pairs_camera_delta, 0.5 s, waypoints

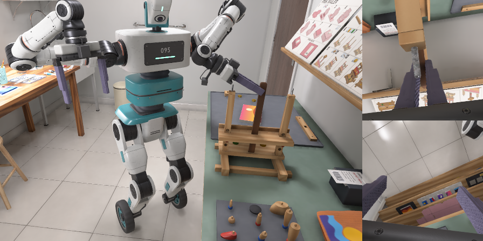R -312 -87 844, 7 93 35, 67 -31 68, 128. L 297 -113 954, 86 49 13, 11 -43 89, 11. Base. Camera 1379, 3 -90 -44

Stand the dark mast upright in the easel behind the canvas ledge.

R: position x=-1 y=+0 z=+0 | L: position x=+0 y=+9 z=+4 rotation rx=+0.0 ry=+0.1 rz=+0.2 grip=-11 | base forward=+0 left=+0 turn_left=+0.0
